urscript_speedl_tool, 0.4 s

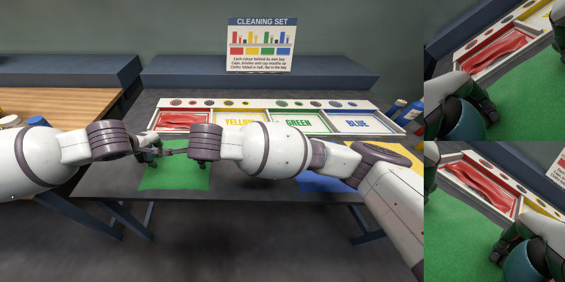R -33 481 365, 1 100 1, 2 -1 100, 34, tips 21 31 153, 30 85 155, 6 85 155. L -221 481 369, 0 100 0, -1 0 -100, 31, tips 21 -32 153, 30 -84 154, 6 -84 155. Base. Head 0 46. Camera 502, 0 72 70, 100 0 0

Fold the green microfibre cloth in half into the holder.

speedl(in_tool([0.000, 0.002, -0.006, 0.00, 0.00, 0.00]), a=5) # right
rq_move(158) # right
set_thumb([0.000, -0.007, 0.000]) # right
set_index([0.000, 0.007, 0.000]) # right
set_middle([0.000, 0.007, -0.001]) # right
speedl(in_tool([0.000, 0.003, -0.006, 0.00, 0.02, 0.00]), a=5) # left
rq_move(157) # left
set_thumb([0.000, 0.007, -0.001]) # left
set_index([0.000, -0.006, 0.000]) # left
set_middle([0.000, -0.011, -0.002]) # left
set_base([0.000, 0.000, 0.000])
set_head([0.00, 0.00])
